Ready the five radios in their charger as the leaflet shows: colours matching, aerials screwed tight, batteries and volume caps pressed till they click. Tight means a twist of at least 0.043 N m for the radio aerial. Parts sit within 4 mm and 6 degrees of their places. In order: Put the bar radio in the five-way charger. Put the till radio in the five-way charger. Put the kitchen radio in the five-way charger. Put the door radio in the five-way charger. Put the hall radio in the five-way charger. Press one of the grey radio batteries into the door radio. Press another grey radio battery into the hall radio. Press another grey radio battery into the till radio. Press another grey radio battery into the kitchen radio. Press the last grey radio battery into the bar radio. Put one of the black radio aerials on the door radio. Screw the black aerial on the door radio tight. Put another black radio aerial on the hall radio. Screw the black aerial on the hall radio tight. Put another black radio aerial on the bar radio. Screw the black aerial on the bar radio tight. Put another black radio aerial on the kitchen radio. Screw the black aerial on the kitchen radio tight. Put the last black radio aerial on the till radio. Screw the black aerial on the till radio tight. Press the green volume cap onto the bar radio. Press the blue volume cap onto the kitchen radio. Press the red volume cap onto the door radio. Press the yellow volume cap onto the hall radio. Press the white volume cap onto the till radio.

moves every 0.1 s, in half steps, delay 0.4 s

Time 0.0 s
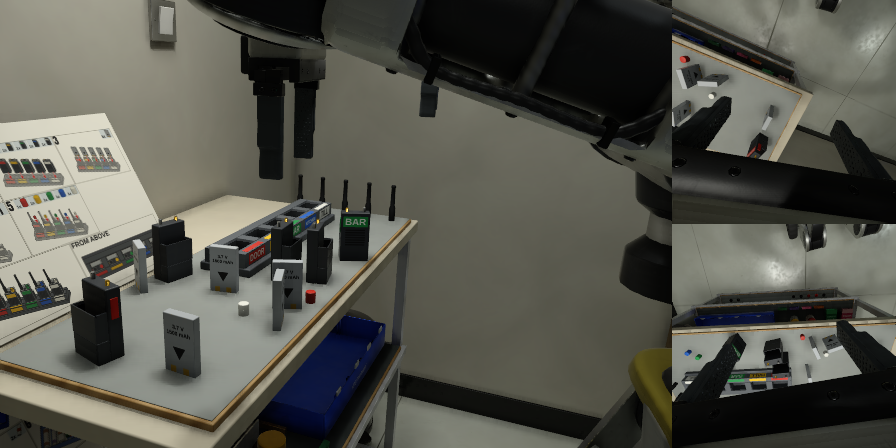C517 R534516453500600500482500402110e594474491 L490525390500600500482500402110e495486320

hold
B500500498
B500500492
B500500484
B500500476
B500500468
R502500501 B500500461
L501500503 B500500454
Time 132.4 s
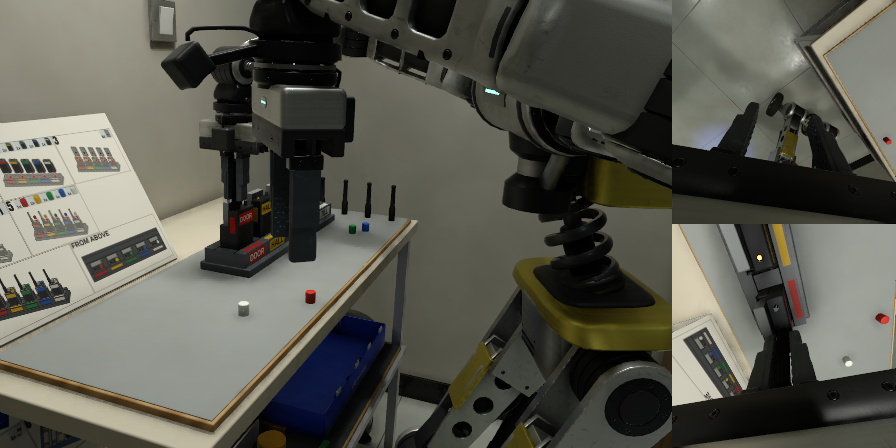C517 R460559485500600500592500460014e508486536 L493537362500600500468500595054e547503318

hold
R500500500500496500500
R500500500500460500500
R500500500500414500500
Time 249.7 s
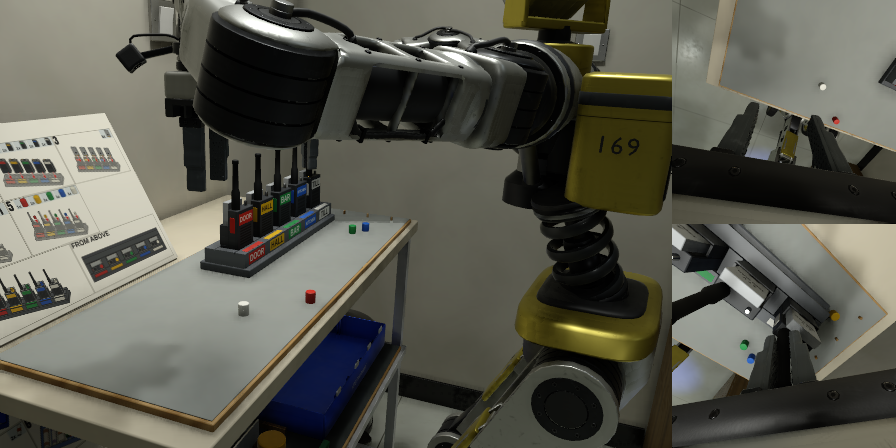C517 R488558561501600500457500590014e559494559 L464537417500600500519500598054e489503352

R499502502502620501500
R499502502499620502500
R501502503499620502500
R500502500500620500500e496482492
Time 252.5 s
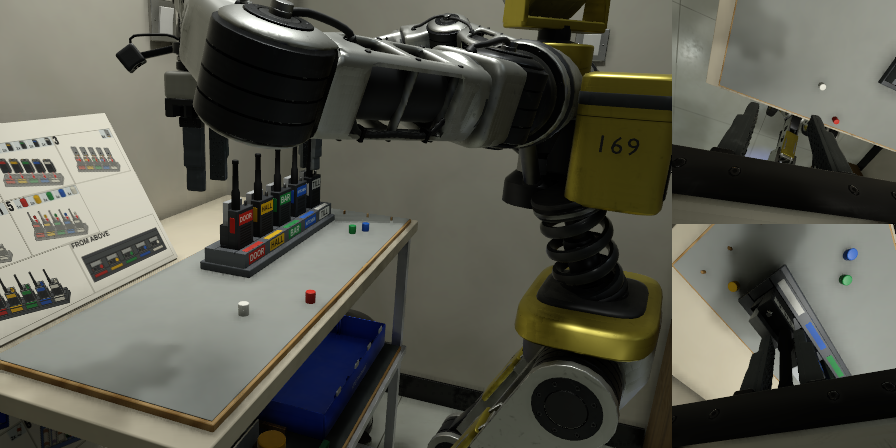C517 R488559561500600500588500453023e558488557 L464537417500600500519500598054e489502352

R498500499499380502500
R500500500500380500500e503506503
R500500500500380500500
R498498499500380500500
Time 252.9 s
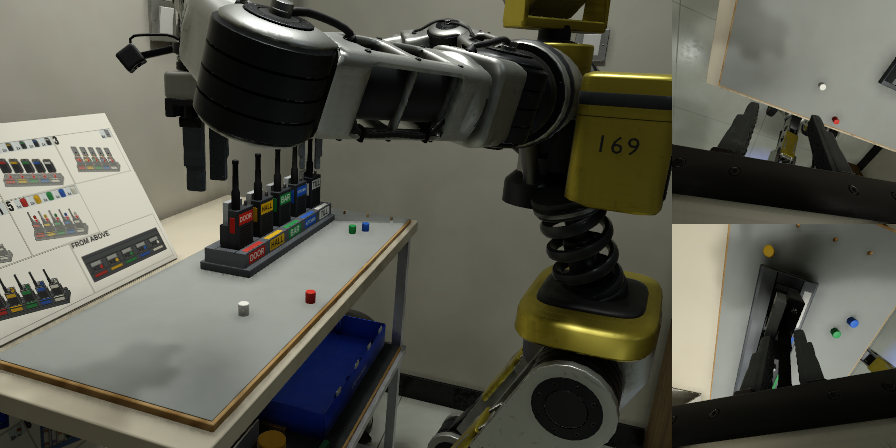C517 R488558561501600500596499528023e558490558 L464537417500600500520500598054e489502352

R500500500500380500500
R500500500500380500500
R501500498500380500500
R500500500500380500500e502502501
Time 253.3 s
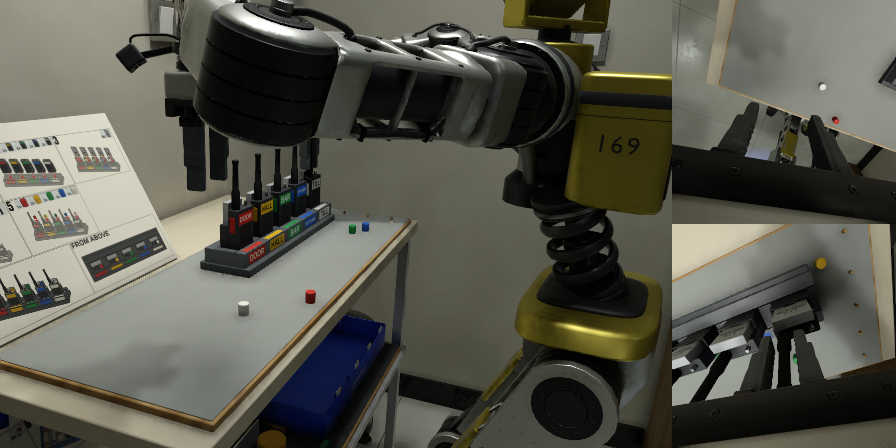C517 R487558561500600500538500592023e559492559 L464537417500600500519500598054e489502352

R500502500500380500500
R500500500500380500500
R501500498500380500500
R500500500500380500500
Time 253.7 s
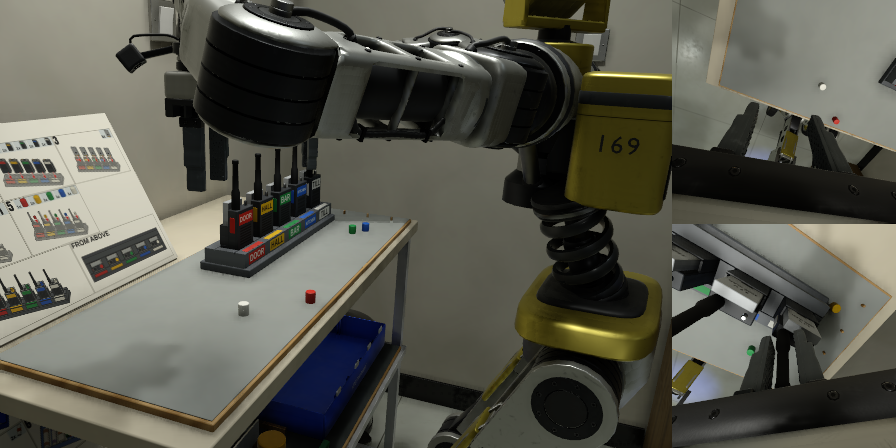C517 R488558561500600500452500588023e559494560 L464537417500600500519500598054e489502352

R500500500500380500500
R502500501500380500500
R503500499500380500500e499502502
R500500500500380500500
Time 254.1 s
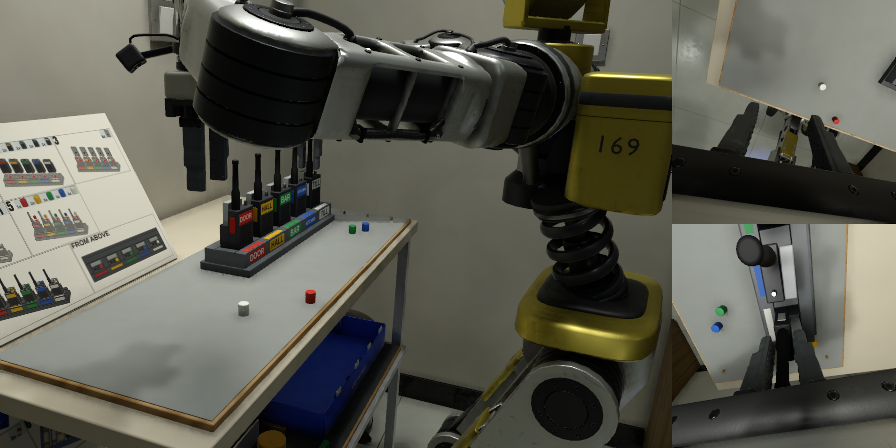C517 R488558561500600500402500518023e559495560 L464537417500600500519500598054e489503352

R500500500500380500500
R500500500501384498487
R500500500501420498500
R500500500500466500500
